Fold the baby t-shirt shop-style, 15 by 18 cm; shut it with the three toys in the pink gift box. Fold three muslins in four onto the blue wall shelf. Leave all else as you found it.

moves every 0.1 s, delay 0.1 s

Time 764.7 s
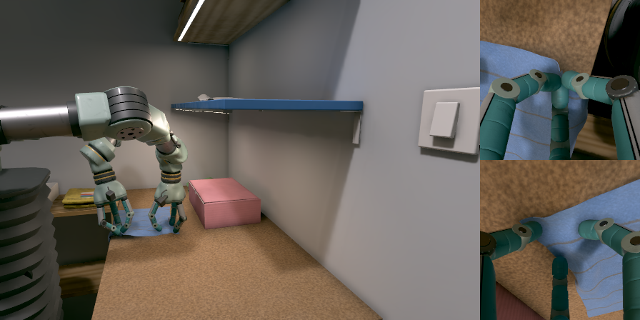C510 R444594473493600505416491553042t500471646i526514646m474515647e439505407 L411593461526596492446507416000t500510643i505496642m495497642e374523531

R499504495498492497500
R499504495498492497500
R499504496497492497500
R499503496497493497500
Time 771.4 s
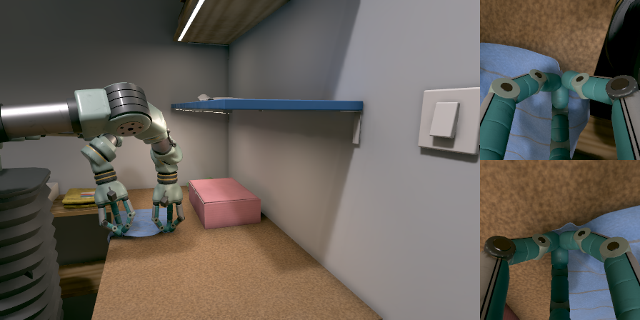C510 R445595471499600501408499539000t500492643i507503643m493504643e438503407 L412593460525596492446507416000t500510643i505496642m495497642e376523530

R519493483504499498500 L518498484500500501500
R520497482504499498500 L520498483500499502500
R521498482504499498500 L521499483499499502500
R521499481504499498500 L520499483
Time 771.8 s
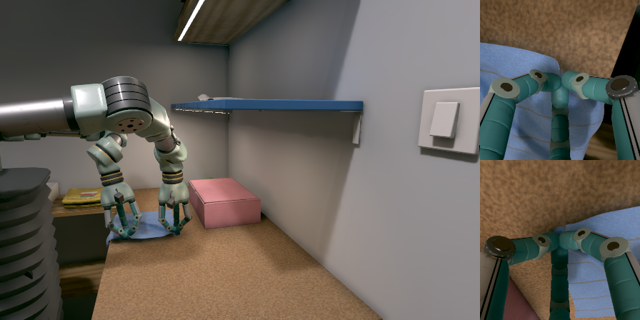C510 R452593465502600507408499538000t500492643i507503643m493504643e442501399 L419593454524597492447506416000t500510643i505496642m495497642e381523523

R521499480504500498500 L519499483499500501500
R519499480504500498500 L518499481500500502500
R517499480504500498500 L517500480500500502500
R516499479505500499500 L515501480499500502500
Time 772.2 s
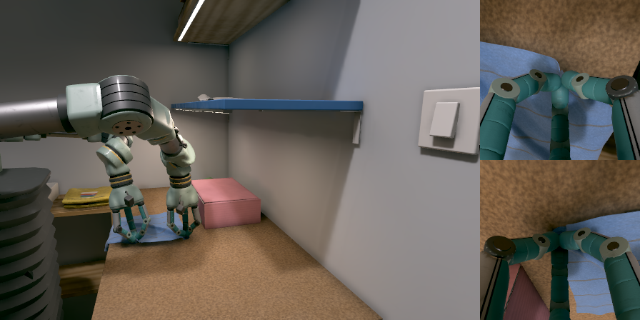C510 R461593457505599513407499538000t500492643i507503643m493504643e445502387 L428593447521597491447504415000t500510643i505496642m495497642e388523514

R514500480505500499500 L514501482
R510500485 L510500486499500501500
R506500490502500499500 L506500490500500501500
hold
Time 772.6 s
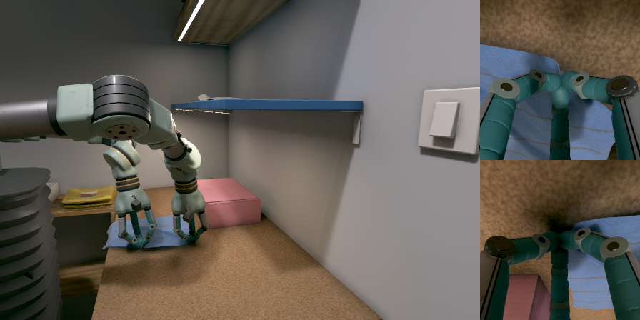C510 R466593451506598518407498538000t500492643i507503643m493504643e447503379 L433593440519598490447502415000t500510643i505496642m495497642e391524509

hold
hold
hold
L499499500
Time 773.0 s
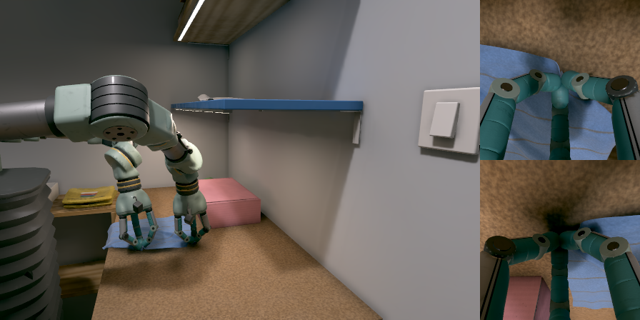C510 R467594450506598519407498538000t500492643i507503643m493504643e447503378 L433594439519598490447502415000t500510643i505496642m495497642e392524507

R499498500 L499499501
R499498501
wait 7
Lt500485492i483510488m517510488
Lt500488494i487509491m514508491
Lt500489495i488508492m512507492
Lt500493496i493505495m508504495
Lt500501500i502500501m498499501
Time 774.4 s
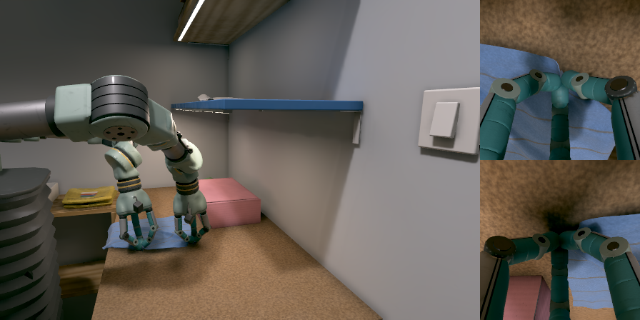C510 R467593450506598519407498538000t500492643i507503643m493504643e447503378 L433594440519598490447502415000t500510644i505496643m495497643e392524507

Lt500506503i509496504m491495504
Lt500507503i510495504m490494504
hold
Lt500505500i506497501m494497501
hold
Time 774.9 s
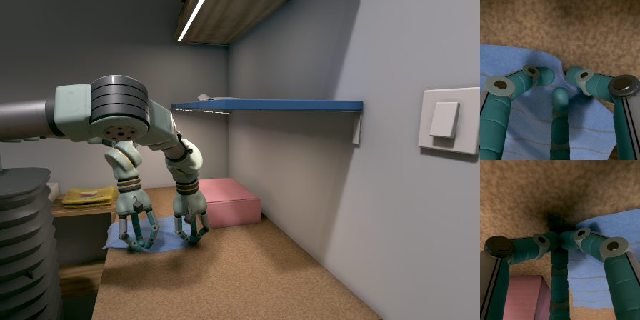C510 R467593450506598519407498538000t500492643i507503643m493504643e447503378 L433594440519598490447502415017t500517647i514492646m486492646e392524507

Lm498499500
Lt500501500
Lt500503500i503498500m497498500
hold
L498497501501500501500t500504500i504498500m496498500
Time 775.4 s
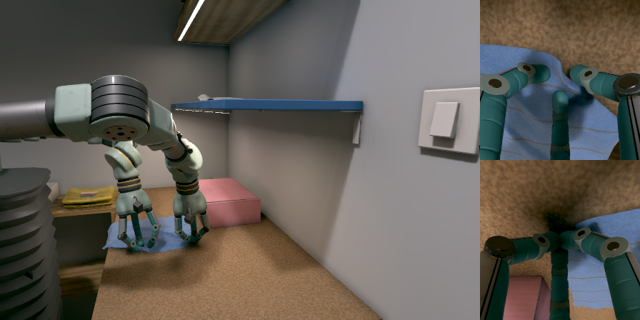C510 R467593450506598519407498538000t500492643i507503643m493504643e447503378 L433594440519598490447502415025t500521646i518490647m482490646e392524507

L496494501502499504500t500504500i504498500m496498500
L494490502503498507500t500504500i504498500m496498500
L492487501503498508500t500504500i504498500m496497500
L491486500503497508500t500504500i503498500
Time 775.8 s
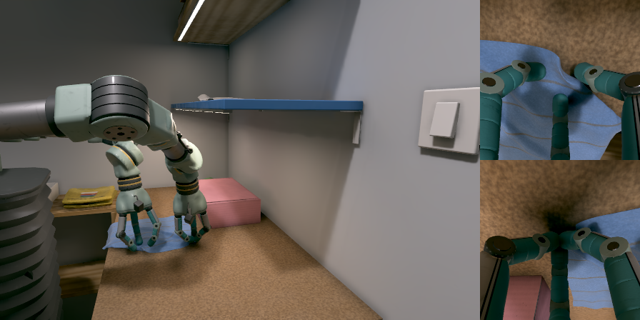C510 R467593450506598519407498538000t500492643i507503643m493504643e447503378 L432592440514599493448501415035t500526646i522487647m478488646e393522506

L492488500502497506500m498498500
L494491500501498504500
L496495500
L497497500500499501500
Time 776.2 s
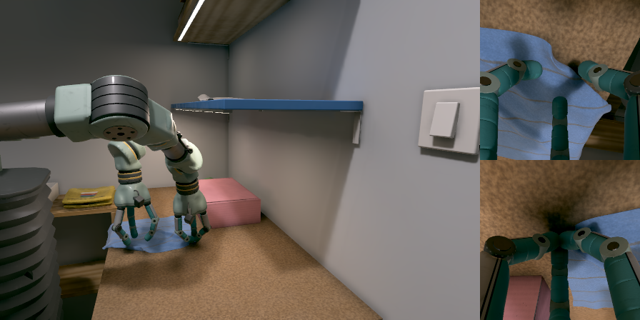C510 R467593450506598519407498538000t500492643i507503643m493504643e447503378 L430588440506600496451499413042t500529646i525486647m475485646e394518504

hold
hold
hold
L498500512501507500500t500498499i497501499m502502499
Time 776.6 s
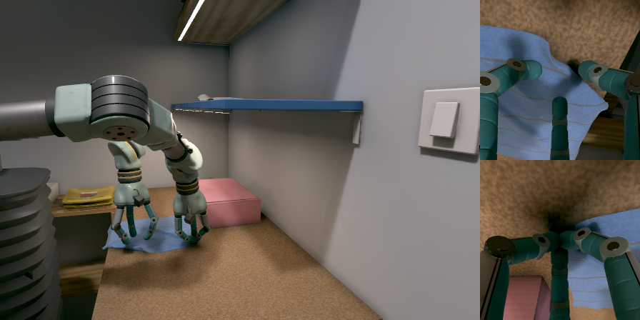C510 R467593450506598519407498538000t500492643i507503643m493504643e447503378 L429588440505600496452499413043t500530646i525486647m475485646e394517504

L497501523502513501500t500494498i492504497m507504497
L496502529503516501500t500499500i498501500m502501500
L496503528503517501500t500494498i492505497m508504497
L496504526502517501500t500500502i501500502m499500502
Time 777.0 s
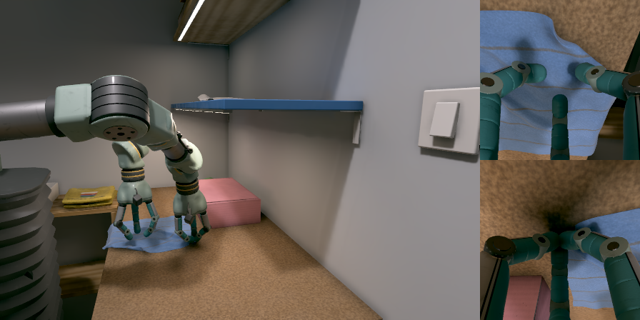C510 R467593450506598519407498538000t500492643i507503643m493504643e447503378 L428589448504600498438501421034t500526645i521488645m478487645e392516508

L497505524502517502500t500498500i497502500m503502500
L497507523502517502500t500492498i490506496m510506496
L497509521501516502500t500499500i499501500m501501500
L497506514500511501500t500493498i492505497m508505497
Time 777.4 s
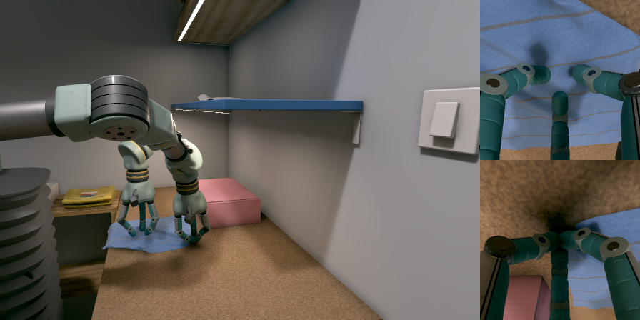C510 R467593450506598519407498538000t500492643i507503643m493504643e447503378 L427591457501600500422501437020t500520645i514492644m485491644e389514513

L498502505500505500500t500503502i506496503m494497503
hold
Li507496503m494496503
hold
